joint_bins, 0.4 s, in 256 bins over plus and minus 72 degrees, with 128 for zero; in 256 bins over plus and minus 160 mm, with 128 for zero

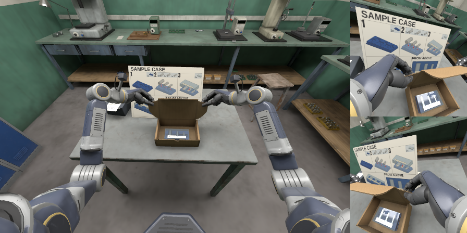R joints 38 51 -44 82 67 -70 36, 605 -124 169, -5 76 -64, 100 -2 -10, 0, tips 15 40 123, 24 51 125, 6 52 124, -10 41 62, -21 39 56. L joints 26 44 -22 83 55 -81 30, 602 136 170, -4 -77 -64, -99 -4 11, 0, tips 15 -41 123, 23 -52 125, 6 -53 125, -10 -40 63, -21 -39 57. Torso joints 552. Base. Camera 115 3 594, 68 2 -73, 3 -100 0

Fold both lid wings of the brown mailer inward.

130 119 123 149 97 128 163 0 128 128 128 128 128 128 128 128 128 128 129 125 127 129 126 127 117 124 150 101 131 156 0 128 128 128 127 129 128 128 130 128 128 128 125 128 127 126 128 128 128 128
